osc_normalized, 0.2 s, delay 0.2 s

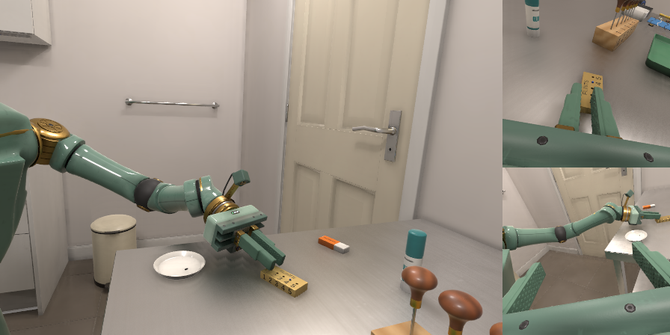R 427 -211 208, 31 93 -18, 94 -33 -4, 110. L 841 95 26, 86 -43 -28, -45 -89 1, 14. Camera 941 -359 269, -30 94 -19, 95 31 4

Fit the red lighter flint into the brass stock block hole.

[0.000, 0.000, 0.000, 0.000, 0.000, 0.000, -1.00, -0.001, 0.004, 0.044, 0.009, -0.007, 0.002, 0.70]
